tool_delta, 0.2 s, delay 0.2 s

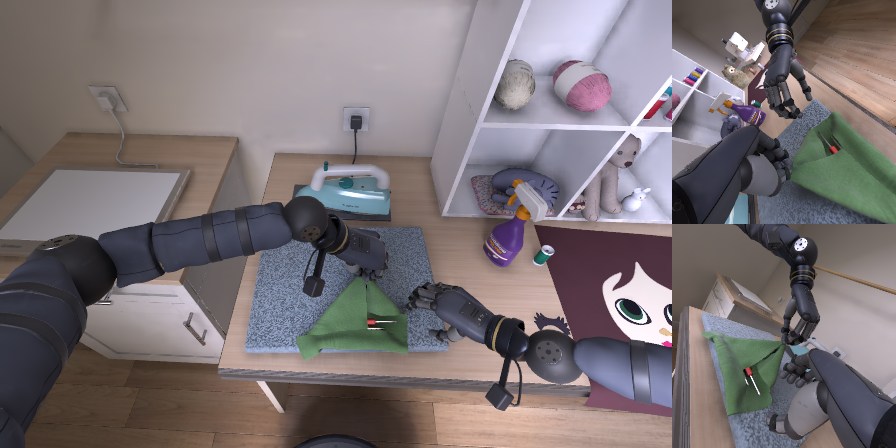R 174 609 261, -34 90 28, -63 -44 65, 51, tips 15 14 124, 21 80 125, 4 80 125, -13 81 122, -28 83 109. L 57 572 342, 1 98 17, -100 0 3, 0, tips 16 -47 121, 21 -55 125, 4 -55 124, -13 -52 122, -28 -54 109. Base. Head 0 50. Camera 1448, 0 77 64, 100 0 0

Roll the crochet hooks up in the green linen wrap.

R500500500500500500501t500500500i500499500m500499500r500499500 L489499509500499500500t501493497i499506498m500502499r500500500l500500500 B500500500 E500499
